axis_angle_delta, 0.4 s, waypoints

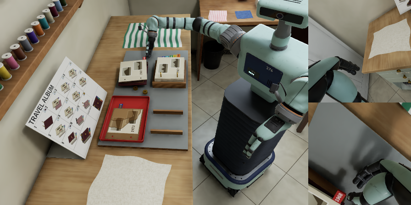R 348 -625 959, 74 64 -22, -17 -14 -97, 17, tips 13 24 105, 20 54 105, 6 54 106. L 498 259 1205, 0 0 -100, -100 0 0, 81, tips 13 10 103, 18 -89 104, 3 -90 105. Base. Camera 903 391 1798, -32 -58 -75, -82 56 -8

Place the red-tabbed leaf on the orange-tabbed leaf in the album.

right position: 4.6 3.8 0.2; rotation: -0.34 -0.87 0.36 0.6; thumb: 0.0 0.0 0.0; middle: 0.0 0.0 0.0
left position: -0.1 0.0 0.0; rotation: -0.59 -0.81 0.05 0.1
base: 0.0 0.0 0.0
